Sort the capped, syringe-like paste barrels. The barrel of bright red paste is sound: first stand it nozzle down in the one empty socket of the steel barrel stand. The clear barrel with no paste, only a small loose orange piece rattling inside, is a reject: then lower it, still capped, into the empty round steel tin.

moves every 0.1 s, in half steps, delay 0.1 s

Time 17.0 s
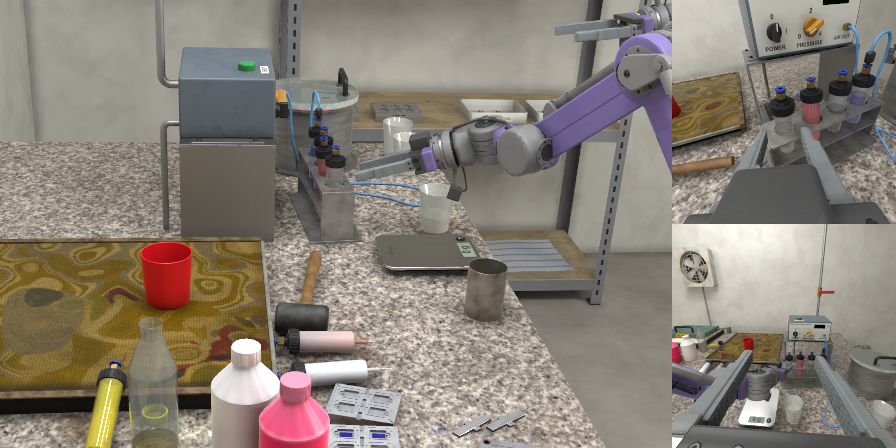C524 R608592683402511483483509598080e700563597 L517656670408535518519500598043e617581584

L475506506
L465508507
L460508506
L463508506
L472506506
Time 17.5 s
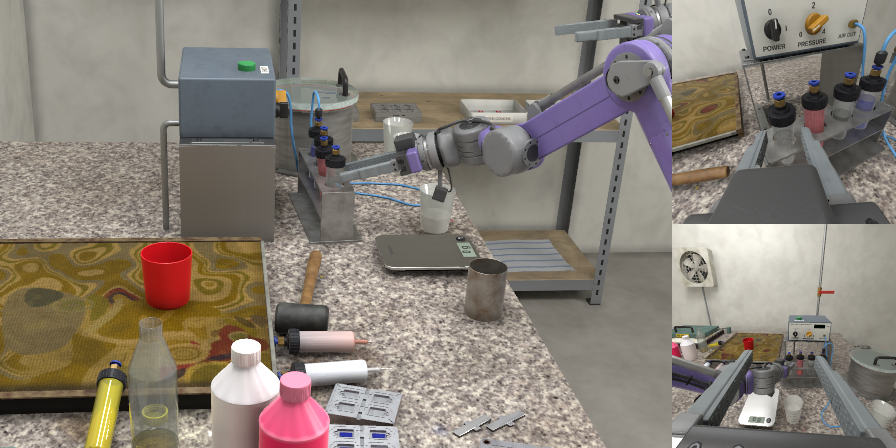C524 R608592683402511483484509598080e700563597 L509658671408535517519500598043e613585587

L479504504
L483504503
L489502503
L494502503
hold
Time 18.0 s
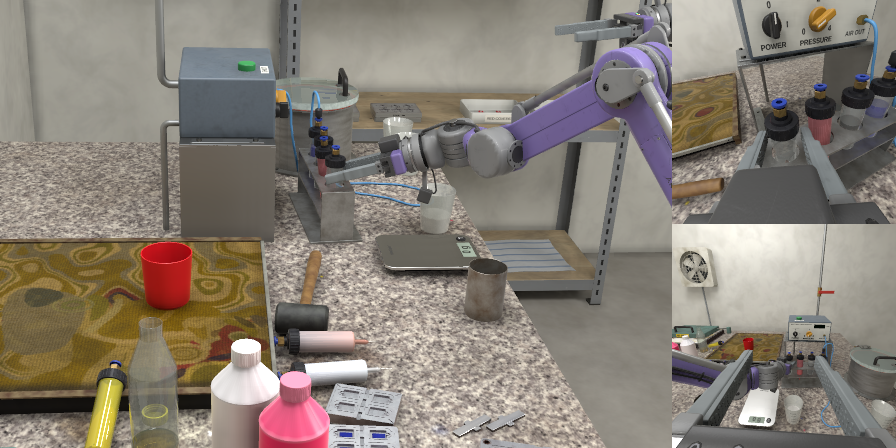C524 R608592683402511483484509598080e700563597 L504659673408535518519500598043e611587588

L500500500
L500498500500500500480
hold
L500500500
hold
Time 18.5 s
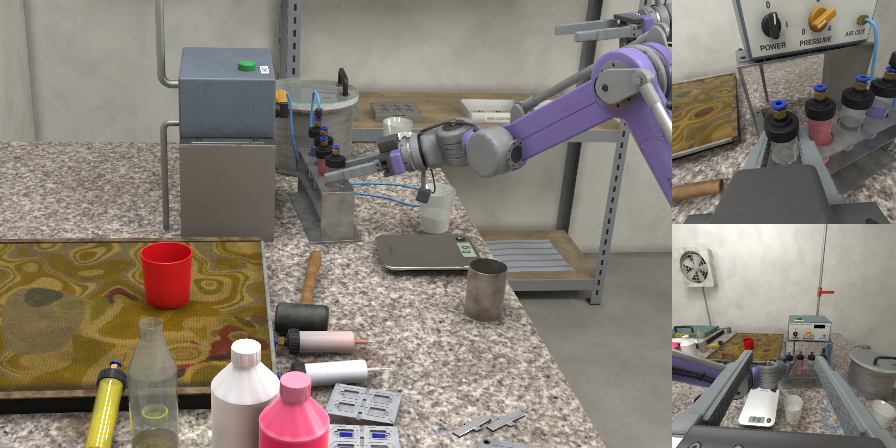C524 R608592683402511483483509598080e700563597 L504659673408535518519500598030e611587588

hold
hold
L500488500500500500490
L500474500
L501458501
L503446500
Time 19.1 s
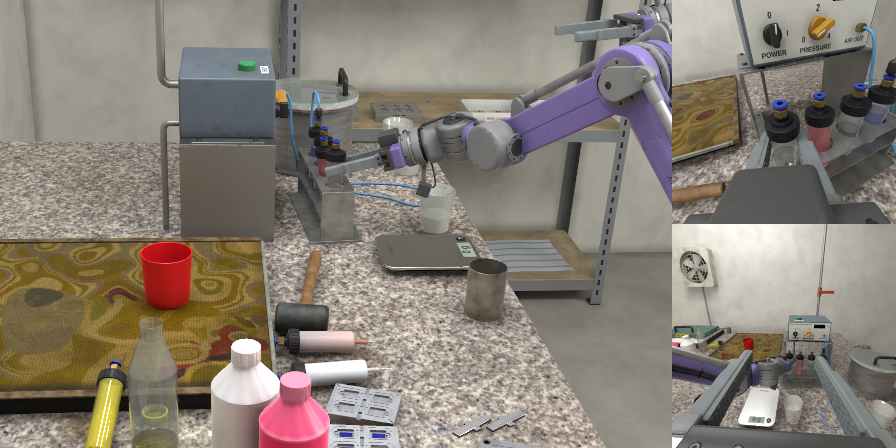C524 R608592683402511483483509598080e700563597 L504654673408535518519500598030e612585586

L501440499
L500440500
L500440500
L501438499
L506436492
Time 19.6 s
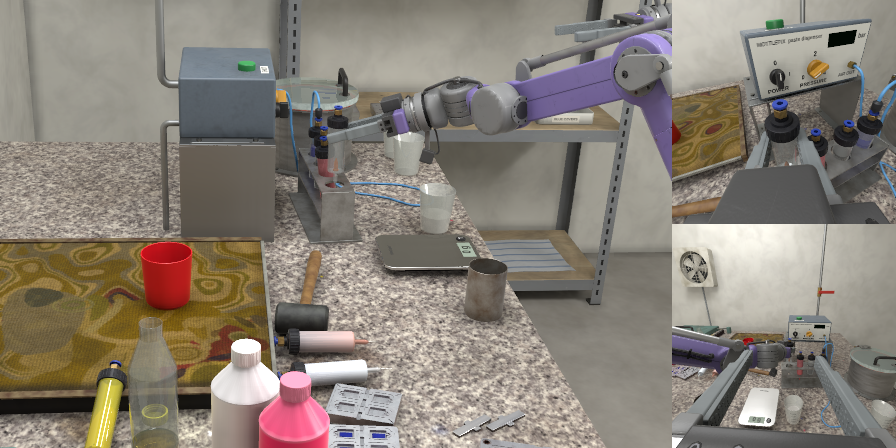C524 R608592683402511483483509598080e700563597 L504635672408535518519500598030e616580581

L514440480
L528458460500500497500
L543482441499498493500
L554504421500496489500
L562516410499494484500
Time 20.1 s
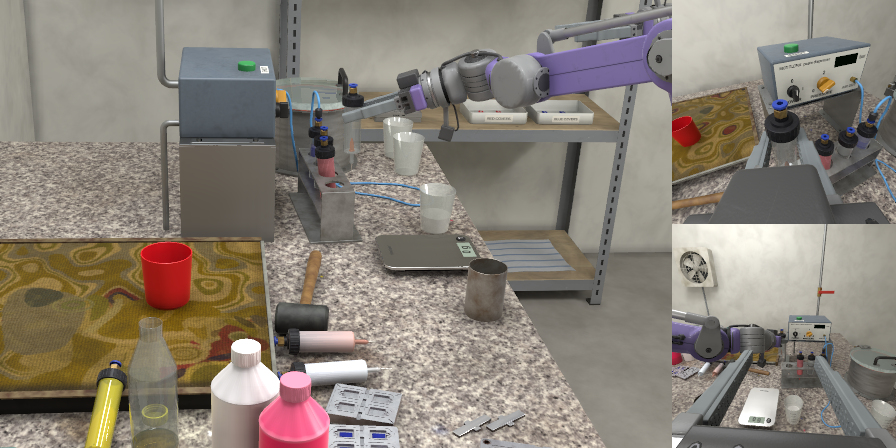C524 R608592683402510482483509598080e700563597 L514628659410539517518499598030e625570568

L565520404497494483500
L567520405496494482500
L567520405496494482500
L567520405497494483500
L567522405499494482500
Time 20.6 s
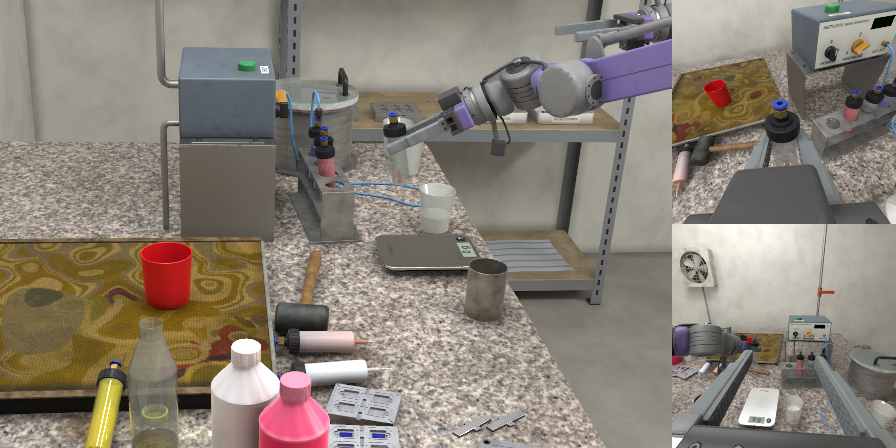C524 R608592683402510482483509598080e700563597 L532634633417554511513500599030e639563546

L567522405497494480500
L567520405497494483500
L565518407497494486500
L560516415497496489500
L548514429499498493500
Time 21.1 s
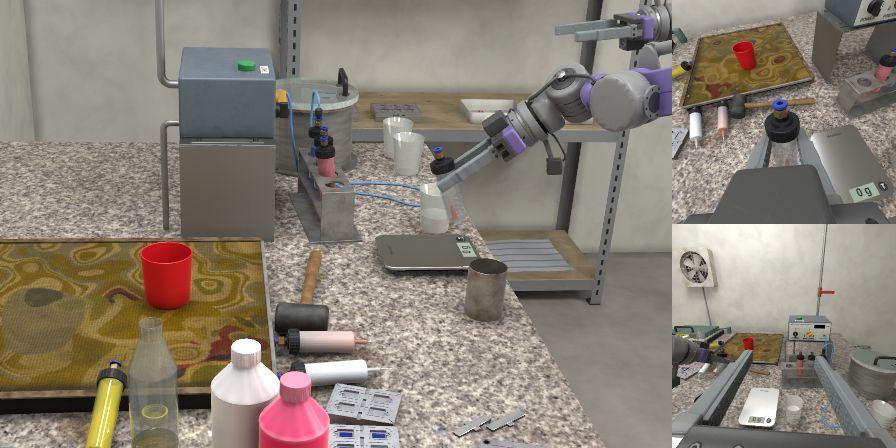C524 R608592683402510482483509598080e700563597 L551639607425566506508500600030e656564525

L533510451
L520504472
L510502487
hold
hold
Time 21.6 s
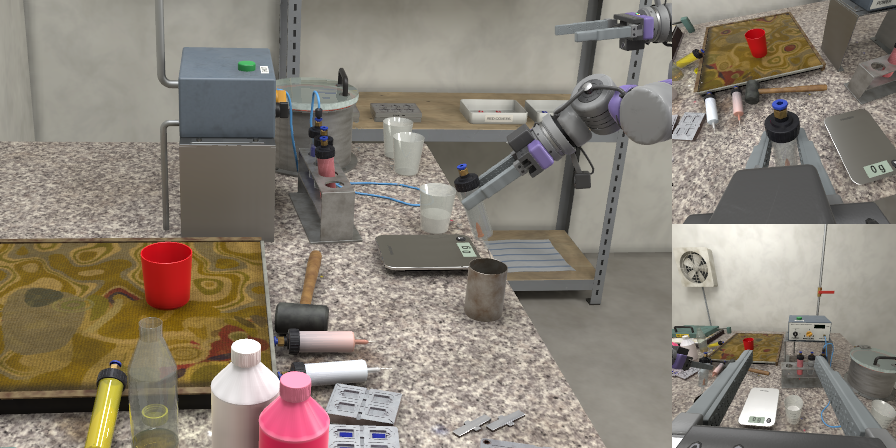C524 R608592683402511483483509598080e700563597 L556641600426567506508500600030e662567518

hold
L500506500
L503514500
L506526500
L507536499
L510546499
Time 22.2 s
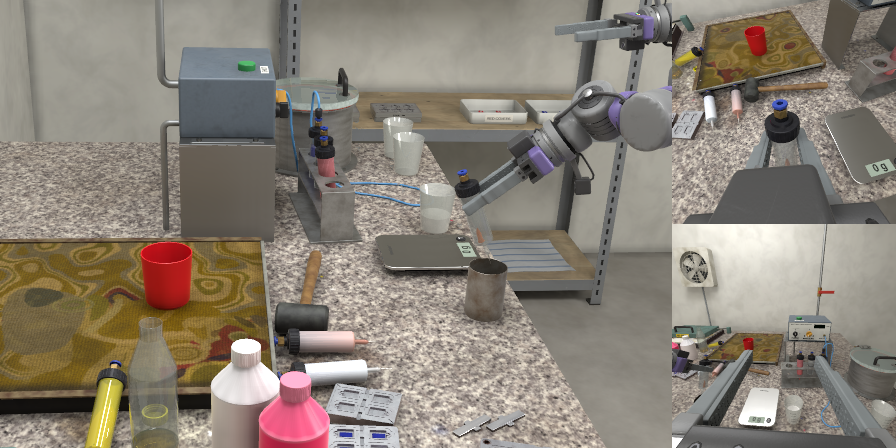C524 R608592683402511483484509598080e700563597 L557645600426567506508500600030e661566519

L511552500
L511552500
L511548500
L510540499
L507530499
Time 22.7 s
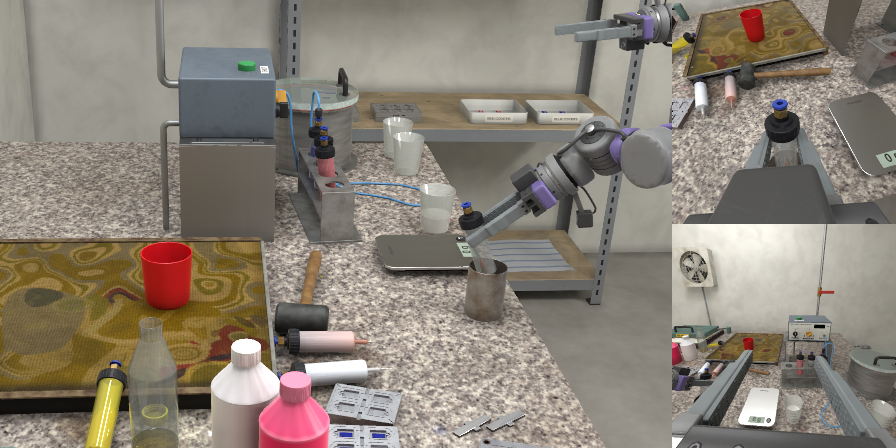C524 R608592683402511483484509598080e700563597 L560659599426567506508500600030e655564525

L503520500
L503516500
L503514500
L503510500
hold
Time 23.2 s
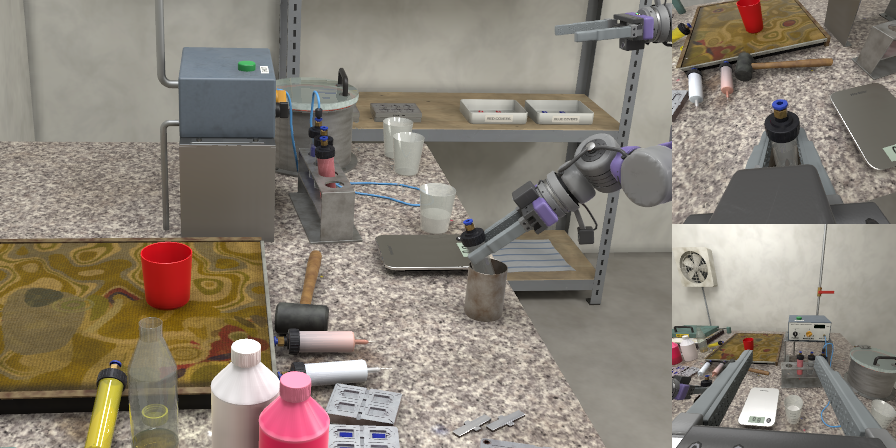C524 R608592683402511483484509598080e700563597 L561664599426567506508500600030e652563528

hold
hold
L500500500500500500513
hold
hold
hold
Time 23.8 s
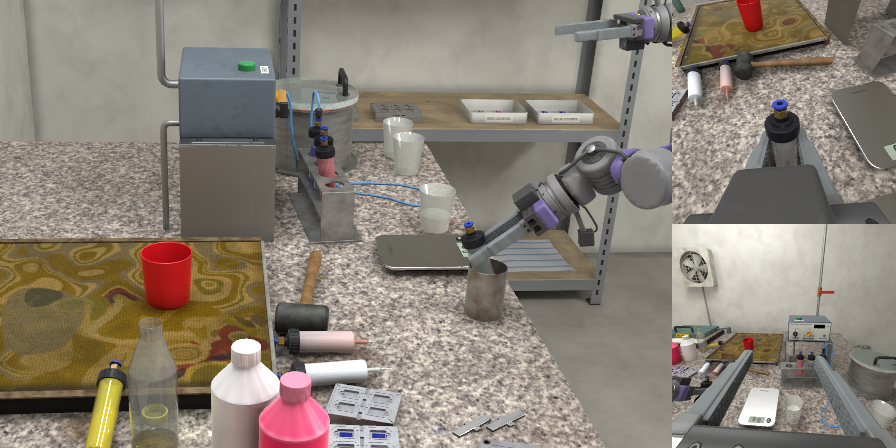C524 R608592683402511483483509598080e700563597 L561664599426567506508500600043e652563528

hold
hold
L503498500
L508494500
L518488499
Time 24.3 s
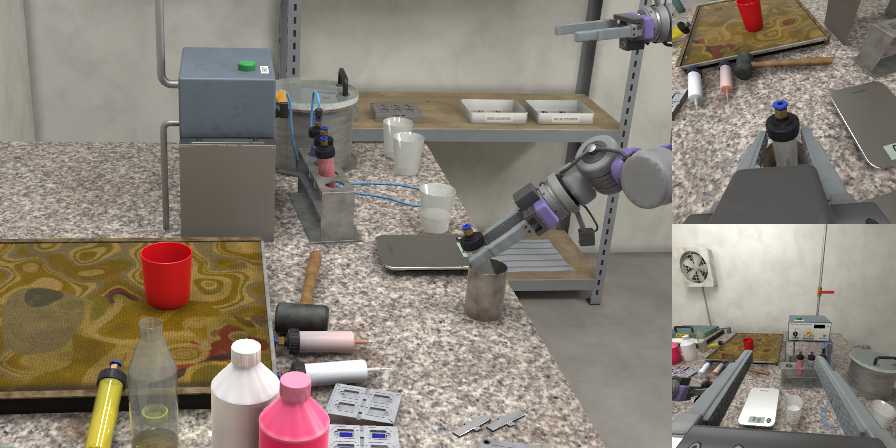C524 R608592683402511483483509598080e700563597 L562664599426567506508500600043e653564527

L531480497
L538474496
L544470496
L545462497500500500508
L547452496
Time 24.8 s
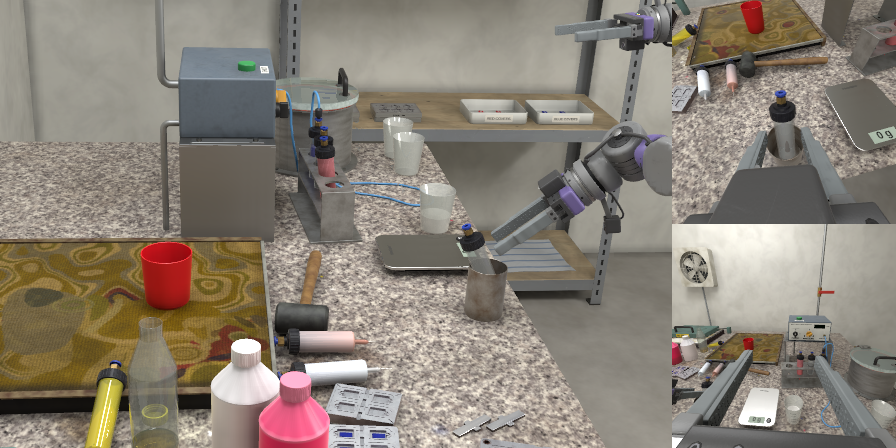C524 R608592683402510482483509598080e700563597 L572656598426567506508500600045e656568511

L544442496501500501521
L534432497
L527434499500498500512
L520442500
L511456500500500500503
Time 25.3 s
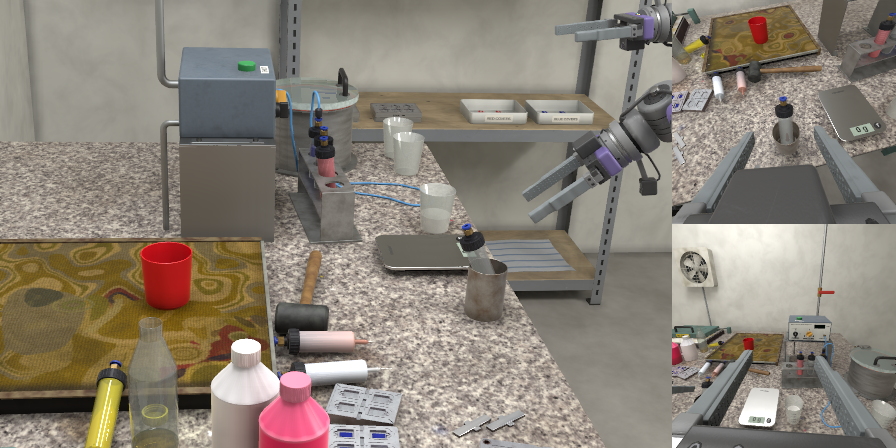C524 R608592683402510482483509598080e700563597 L582639598426567505507500600077e653575496

L508472500
L506486500
hold
hold
L500500500
